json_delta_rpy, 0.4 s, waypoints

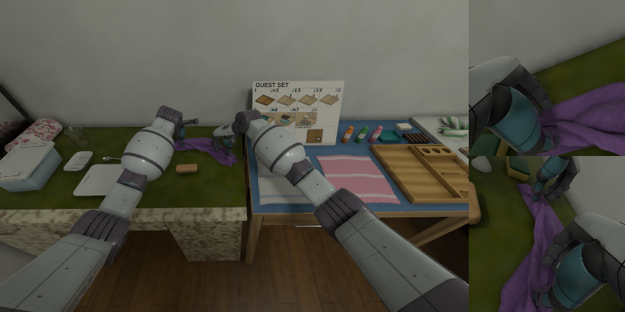R 874 57 758, 2 4 -100, 62 78 4, 36, tips 21 30 153, 30 86 155, 6 86 154. L 951 272 762, 4 2 -100, -95 -32 -4, 35, tips 21 -30 153, 30 -86 154, 6 -86 155. Base. Head 0 46. Camera 216 0 1394, 70 0 -72, 0 -100 0

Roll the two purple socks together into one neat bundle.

{"right": {"position": {"x": 0.2, "y": -1.0, "z": -11.5}, "rotation": {"roll": 0.0, "pitch": 0.0, "yaw": -0.1}, "thumb": {"thumb_x": 0.0, "thumb_y": -0.4, "thumb_z": -0.1}, "index": {"index_x": 0.4, "index_y": 0.8, "index_z": -0.5}, "middle": {"middle_x": 0.1, "middle_y": 0.2, "middle_z": 0.6}}, "left": {"position": {"x": 0.4, "y": 0.3, "z": -9.9}, "grip": 0.29, "thumb": {"thumb_x": -0.1, "thumb_y": -0.1, "thumb_z": 0.0}, "index": {"index_x": 0.0, "index_y": 0.1, "index_z": 0.0}, "middle": {"middle_x": 0.1, "middle_y": -0.3, "middle_z": -0.3}}}
